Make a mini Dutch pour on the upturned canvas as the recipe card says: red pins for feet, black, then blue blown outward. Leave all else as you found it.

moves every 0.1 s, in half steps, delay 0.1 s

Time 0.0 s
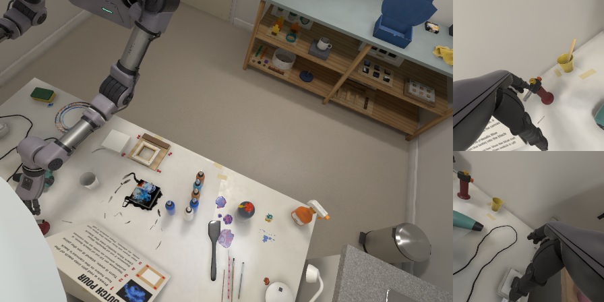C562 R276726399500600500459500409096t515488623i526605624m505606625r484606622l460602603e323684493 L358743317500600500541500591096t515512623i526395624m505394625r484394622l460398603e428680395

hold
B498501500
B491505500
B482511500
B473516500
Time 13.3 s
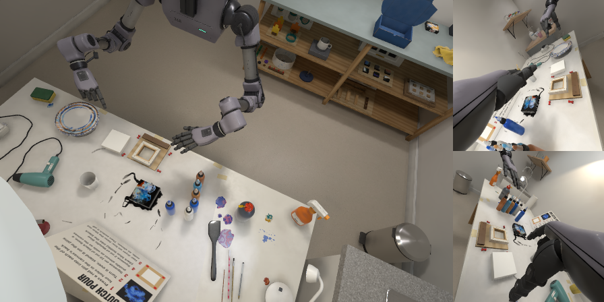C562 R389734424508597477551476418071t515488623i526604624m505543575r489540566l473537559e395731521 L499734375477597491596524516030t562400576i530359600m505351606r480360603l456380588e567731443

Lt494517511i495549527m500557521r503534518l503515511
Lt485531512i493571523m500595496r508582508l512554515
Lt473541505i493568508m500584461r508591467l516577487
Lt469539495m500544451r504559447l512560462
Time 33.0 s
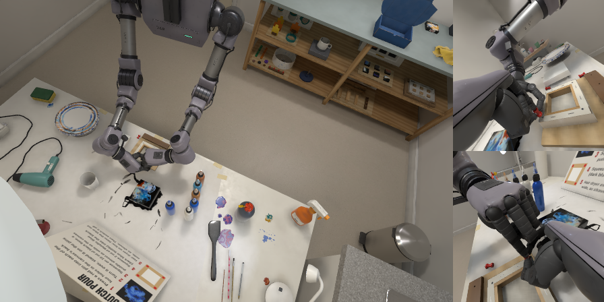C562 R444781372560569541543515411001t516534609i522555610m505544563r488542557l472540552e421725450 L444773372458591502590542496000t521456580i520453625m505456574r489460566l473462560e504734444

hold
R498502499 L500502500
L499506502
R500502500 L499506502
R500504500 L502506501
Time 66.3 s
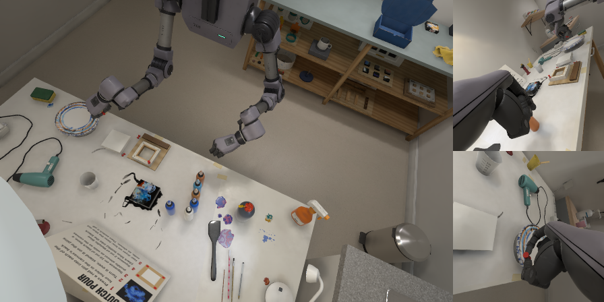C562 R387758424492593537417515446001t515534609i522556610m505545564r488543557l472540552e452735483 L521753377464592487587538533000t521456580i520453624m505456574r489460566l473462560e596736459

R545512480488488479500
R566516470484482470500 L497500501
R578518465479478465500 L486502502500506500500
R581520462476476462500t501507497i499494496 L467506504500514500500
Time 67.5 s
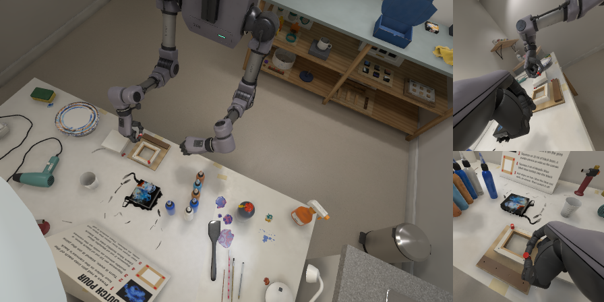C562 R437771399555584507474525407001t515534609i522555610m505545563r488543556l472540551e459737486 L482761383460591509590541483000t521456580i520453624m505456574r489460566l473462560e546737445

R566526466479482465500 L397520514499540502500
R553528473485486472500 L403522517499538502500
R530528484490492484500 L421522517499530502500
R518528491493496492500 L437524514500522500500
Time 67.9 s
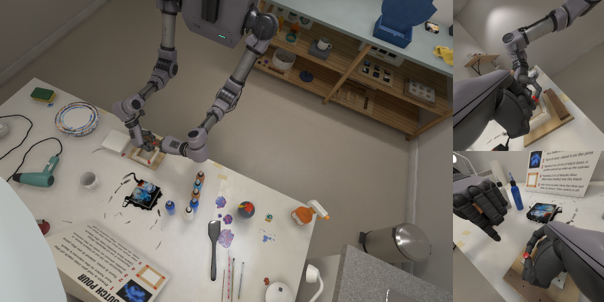C562 R451776392571570505491517402001t515534609i522555610m505545563r488543556l472540551e457736484 L460765387463591520580542457000t521456580i520453624m505456574r489460566l473462560e528726436

R505522498497500496500 L463524511500510500500
R500514500t503507497i500493496 L483518507500502500500
Rt502505498i499495497
L500502500
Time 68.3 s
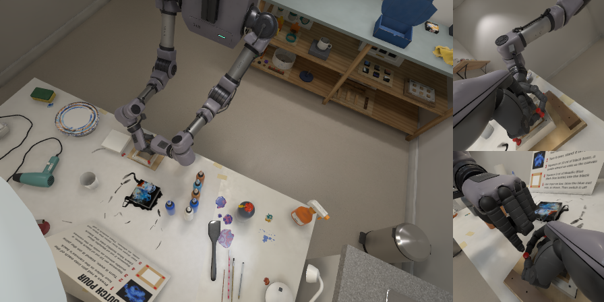C562 R453780391573569505492515401001t515534609i522555610m505545563r488543556l472540551e456736484 L453770390464590523576543451000t521456580i520453624m505456574r489460566l473462560e524722433

Rm500500501r500500501
Rl500500501
L500500500
hold
R500502500 L500502500
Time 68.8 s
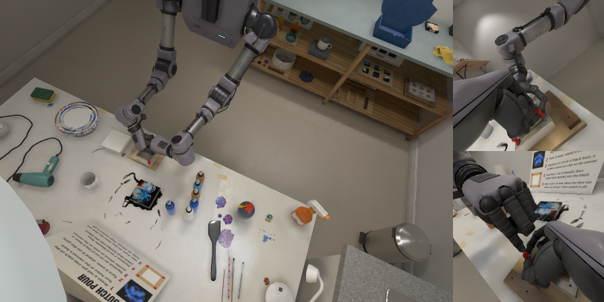C562 R453780391573569505492515401001t515534609i522555610m505545564r488543557l472540552e457736484 L453770390464591523576542452000t521456580i520453624m505456574r489460566l473462560e524722433

L499504502
R501502498 L496508503
R499504497 L496512503
R499506497 L499512502
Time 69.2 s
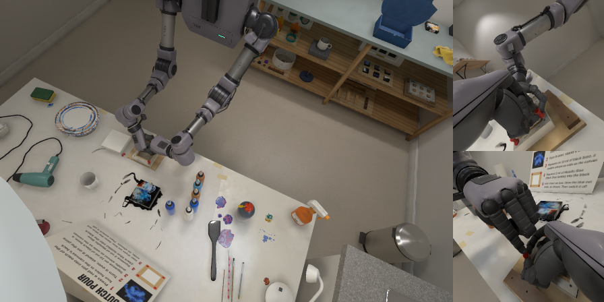C562 R453781391573569505492515401001t515534609i522555610m505545564r488543557l472540552e456735484 L453771390464590523576543452000t521456580i520453624m505456574r489460566l473462560e523722433

L500510500
L500506500
hold
hold
R500502500 L500504500
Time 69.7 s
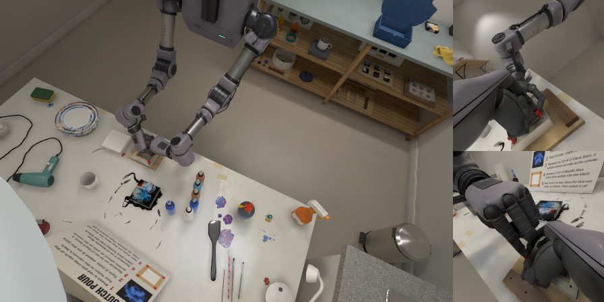C562 R453781391573569505492515401001t515534609i522555610m505545564r488543557l472540552e456735484 L453773390464591523576543452000t521456580i520453624m505456574r489460566l473462560e523721433

R501504498 L502506501
L502506501
R500502500 L500506500
L500506500
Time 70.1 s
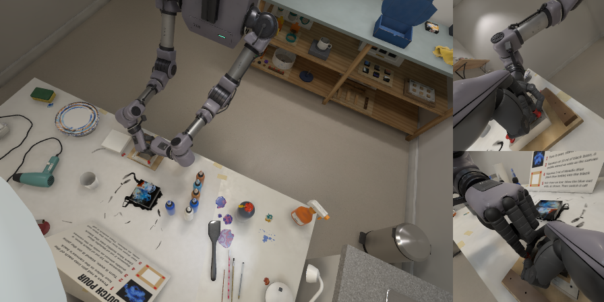C562 R453782391573569504492515401001t516534609i522555610m505545564r488543557l472540552e456735484 L453774390464590523577543452000t521456580i520453624m505456574r489460566l473462560e524721432

L502504501
L502504501
hold
hold
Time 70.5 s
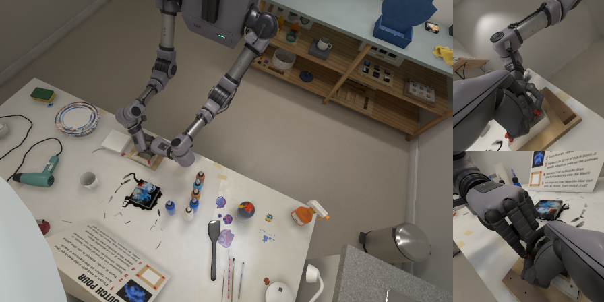C562 R453782391573569505492515401001t516534609i522555610m505545564r488543557l472540552e456735484 L453775390464590523576543452000t521456580i520453624m505456574r489460566l473462560e524721432

hold
R500502500 L502504501
L502506501
R500502500 L504508502
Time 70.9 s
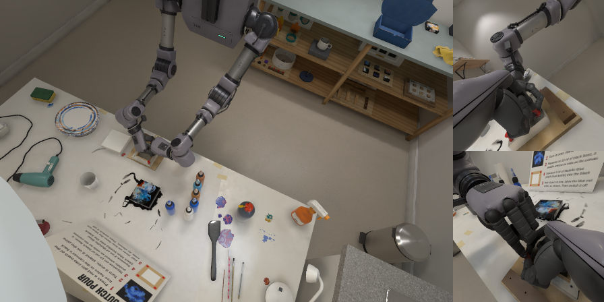C562 R453782391573569505492515401001t516534609i522555610m505545564r488543557l472540552e456735483 L453775390464590523576543452000t521456580i520453625m505456574r489460566l473462560e524721432

L504510502
hold
hold
R500502500t501504498i500496498 L501510503
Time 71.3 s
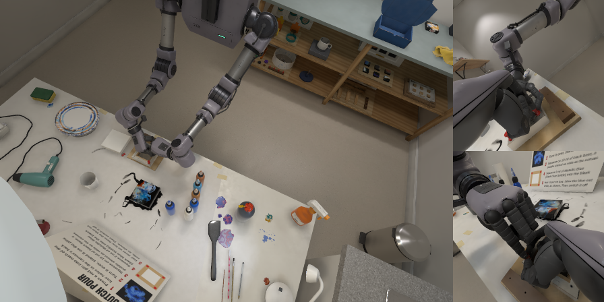C562 R453782390573569505492515401001t515534609i522555610m505545564r488543557l472540552e456735484 L453775390464590523576543452000t521456580i520452625m505456574r489460566l473462560e524721432

Rt500501499i500499499 L503512504i500502499
Rt500499500i500501500 L503514504
L504516502i500501500
Rt500499500i500502500 L504514502i500499500
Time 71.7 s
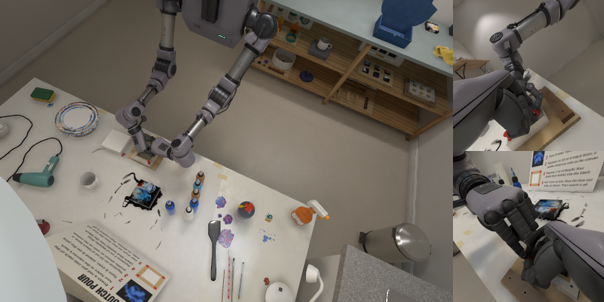C562 R453782390573569504492515401002t515533609i522556610m505545564r488543557l472540552e456735483 L453776390464590523576543452000t521456580i520453625m505456574r489460566l473462560e524721432

Rt500498500i500502500
R501500503t500496500i500504500 Li500501500
Rt501494500i501508500m500499503r500499503l500499502
Rt500496500m500499506r500499505l500499504
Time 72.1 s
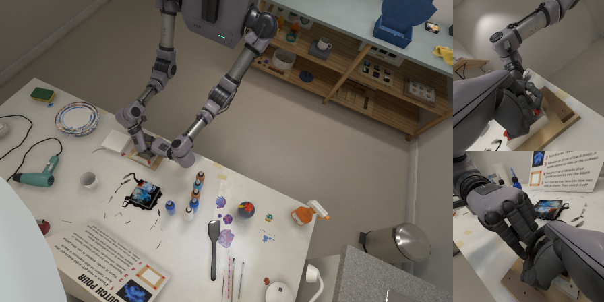C562 R453782390573569504492515401009t515529609i522561610m505544565r488542558l472540553e456735484 L453776390464590523576543452000t521456580i521450626m505456574r489460566l473462560e524721432

Rt500499500m500499507r500499505l500499504 Li500504498
Ri500501500m500500506r500499505l500499504 Li500505498
R504500502m500500504r500498504l500499503 Li500504498
Rr500499503l500499503 Li500506498
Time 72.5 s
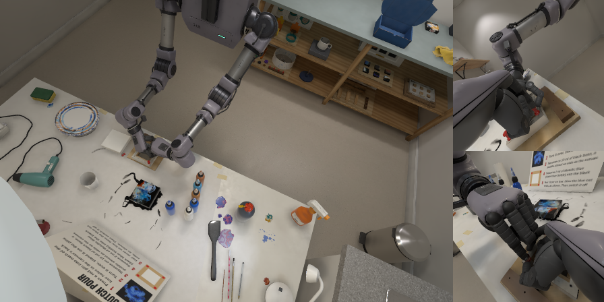C562 R453782391573569505492515401011t516528609i522565610m505544573r489541565l473538558e456735484 L453776390464590523576543452000t521456580i521449626m505456574r489460566l473462560e524721432

Rm500500501
Li499507497
hold
L505514503i499508497
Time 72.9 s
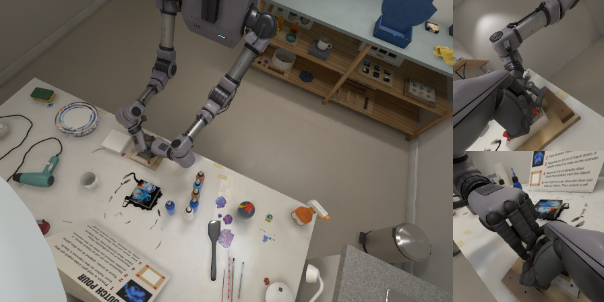C562 R453782391573569505492515401011t515528609i522565610m505544574r489540566l473538560e456735484 L453776390464590523576543452000t521456580i521449625m505456574r489460566l473462560e524721432

L506516501i499509497
L506518501
L508520502
L508524502
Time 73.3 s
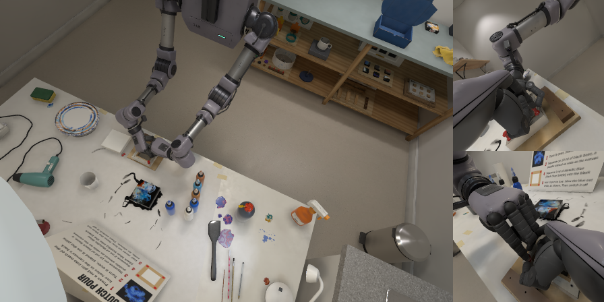C562 R453782391573569505492515401011t515528609i522565610m505544574r489540566l473538560e456735484 L453776390463590523576544452000t521456580i521449626m505456574r489460566l473462560e524721432

L508526502
Rt500501499 Li499510496
L510526503i499511496
Li499513495
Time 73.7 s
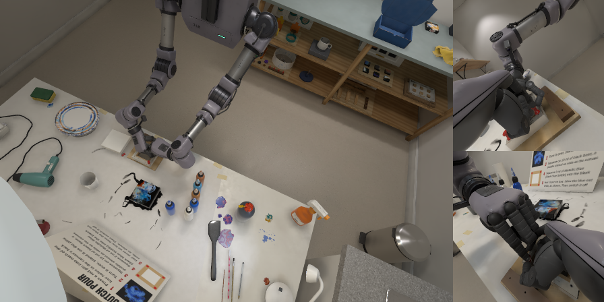C562 R453782391573569505492515401011t515528608i522565610m505544574r489540566l473538560e456735484 L453776390463590524576544452000t521456580i521447626m505456574r489460566l473462560e524721431

Li499514495
hold
Li499515494
R501502503 Li499515494
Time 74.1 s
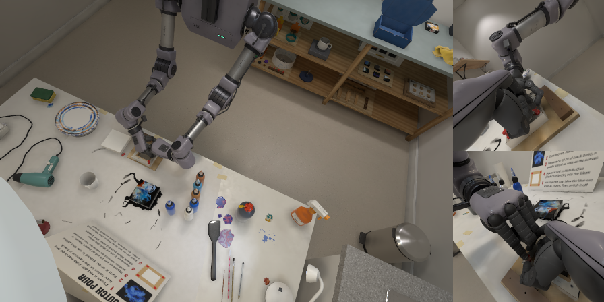C562 R453782390573569504492515401011t515528608i522565610m505544574r489540566l473538560e456735484 L453777390463590523576544452000t521456580i521451625m505456574r489460566l473462560e524721431

hold
hold
R502496501t500497500i500502500 L507518504i499513494
R497490501i500503500 L505512504
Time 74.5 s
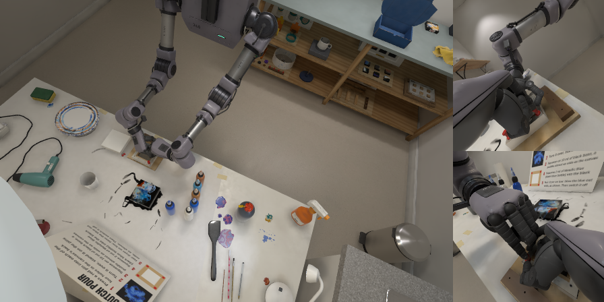C562 R453782390573569504492515401011t515528608i523565610m505544574r489540566l473538560e456735484 L453777390463590523576544452000t521456580i520453625m505456574r489460566l473462560e524721431

R492478503500498500500 L500500504i499513494
R487468505497496501500 L501484503
R477466515493490505500 L513466500i499508496
R464470529487480509500 L531454495i500501500
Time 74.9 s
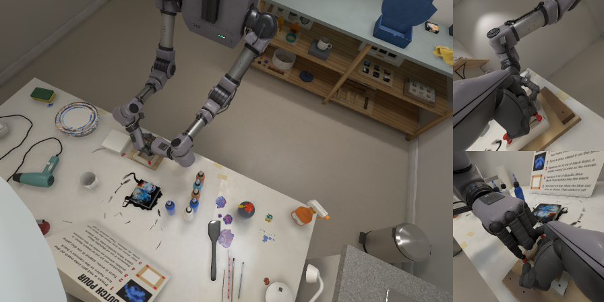C562 R449776392571570505495512401015t515526608i523568610m505544574r489540566l473538560e454736485 L454773390464591523577542452000t521457580i520461621m505456574r489460566l473462560e524723434

R456480545479470512500 L560458492i500497501
R448490557474462516500 L587462487i500497501
R447496563472458517500 L599468484i500498501
R445496562471456519500 L604468484i500498501
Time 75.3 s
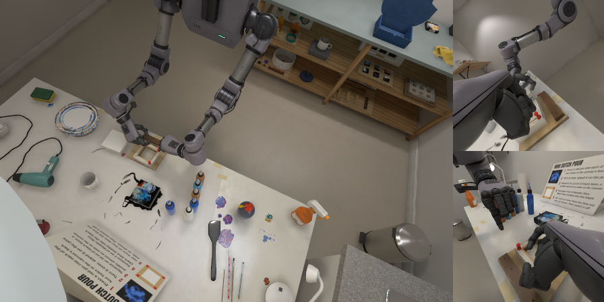C562 R438773404560580509521495402015t515526608i523568610m505544574r489540566l473538560e443737492 L471764387464591522577542452000t521457580i520457623m505456574r489460566l473462560e535729436

R442496563471456519500 L599468484
R443498566472456517500 L595472484i500498501
R444498564472456517500 L568480489i500498501
R444496564472456517500 L544486493
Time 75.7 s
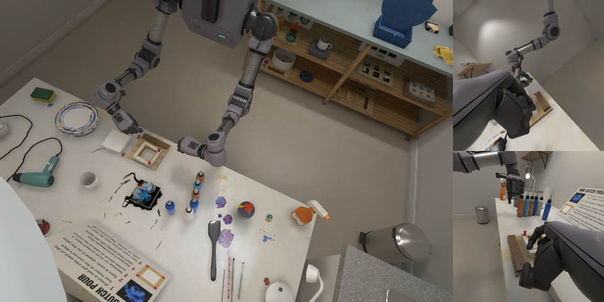C562 R425773418544589507554480418015t515526608i523568610m505544574r489540566l473538560e431736501 L490758384464591522577542452000t521456580i520454624m505456574r489460566l473462560e551732434

R441498567471456519500 L522494495
R443498566471458519500
R442498568471456519500
R443498566472456517500
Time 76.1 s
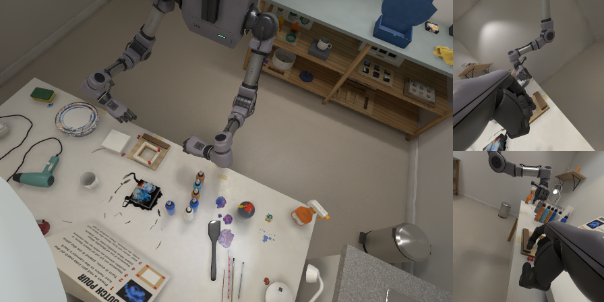C562 R412772432529596498580474446015t515526608i523568610m505544574r489540566l473538560e419732511 L493757384464591523577543452000t521456580i520453624m505456574r489460566l473462560e554732433

R443498566472458517500
R443498566472458517500
R442500568471458519500
R443500566471458519500
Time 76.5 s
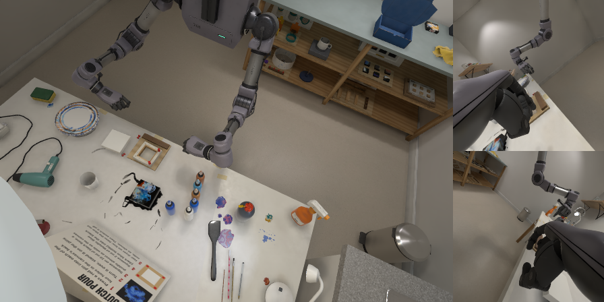C562 R399772446518597484596478480015t515526608i523568610m505544574r489540566l473538560e410727523 L493757384464590523576543452000t521456580i520453624m505456574r489460566l473462560e554732433

R446500565473458518500
R451500558476462517500
R463500544480472513500 L500500500
R475500528488482507500
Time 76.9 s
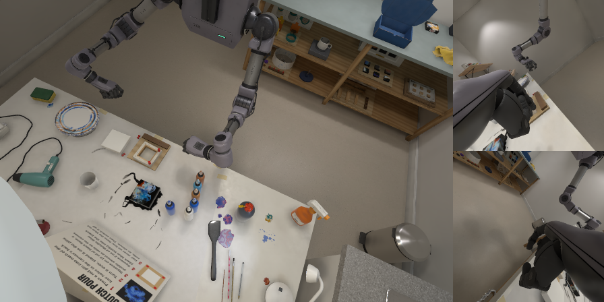C562 R389771458513594470599490510015t515526608i523568610m505544574r489540566l473538560e403720533 L492757384464590523576543452000t521456580i520453624m505456574r489460566l473462560e554732433

R488500512494490504500
hold
R500500500
hold
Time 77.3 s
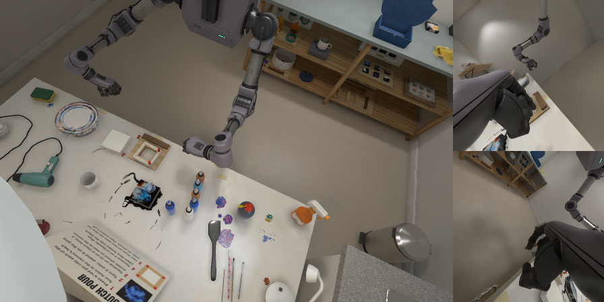C562 R387771460513594468599492515015t515526608i523568610m505544574r489540566l473538560e402719534 L493757384464591523577542452000t521456580i520453624m505456574r489460566l473462560e554732433

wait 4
R498500499
hold
hold
hold
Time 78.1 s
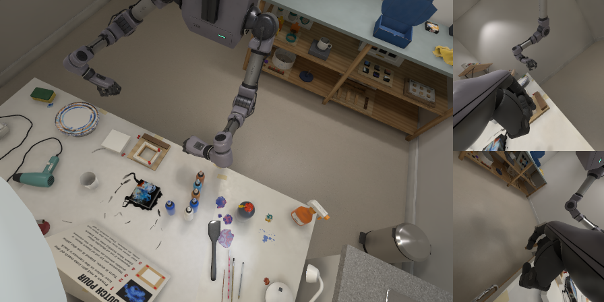C562 R387771460513594468599492515015t515526608i523568610m505544574r489540566l473538560e402719533 L493757384464591523576543452000t521456580i520453624m505456574r489460566l473462560e554732433

B500499503
B500496511
B501491523
R500500500 B502486535
B502482545
